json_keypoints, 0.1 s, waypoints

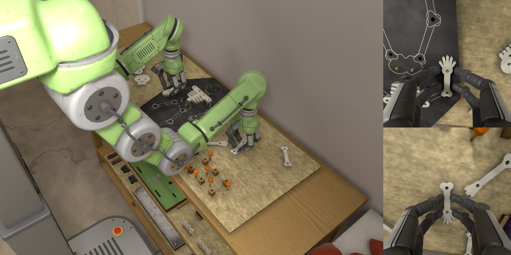R 548 -168 26, 0 0 -100, -23 97 0, 9, tips 18 -12 147, 18 13 146, -18 17 147, -18 -17 147. L 513 191 45, 0 0 -100, -11 99 0, 25, tips 18 21 146, 18 -21 146, -18 -19 146, -18 19 146. Base. Camera -52 -669 893, 42 55 -72, 80 -60 2
{"right": {"points": [547.5, -168.1, 146.4, 551.2, -181.8, 26.4, 544.4, -153.5, 26.5], "thumb": [18.4, -12.3, 146.6], "index": [18.4, 12.8, 146.2], "middle": [-18.4, 16.9, 147.1], "ring": [-18.4, -16.6, 147.0]}, "left": {"points": [513.1, 190.3, 165.1, 510.9, 213.1, 45.1, 515.7, 168.1, 45.0], "thumb": [18.1, 20.6, 146.4], "index": [18.4, -20.7, 146.4], "middle": [-18.4, -18.8, 146.2], "ring": [-18.4, 19.1, 146.1]}, "base": [0.0, 0.0, 0.000]}

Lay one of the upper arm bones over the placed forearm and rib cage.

{"right": {"points": [547.7, -167.0, 144.7, 550.0, -177.3, 24.8, 545.2, -157.9, 24.7], "thumb": [18.3, -9.4, 146.0], "index": [18.4, 9.3, 144.9], "middle": [-18.4, 9.5, 145.2], "ring": [-18.4, -9.5, 145.1]}, "left": {"points": [513.2, 189.5, 165.2, 510.8, 212.8, 45.2, 516.1, 166.9, 45.1], "thumb": [18.1, 20.5, 146.4], "index": [18.4, -20.9, 146.4], "middle": [-18.4, -19.7, 146.2], "ring": [-18.4, 19.8, 146.1]}, "base": [0.6, -0.1, -0.001]}
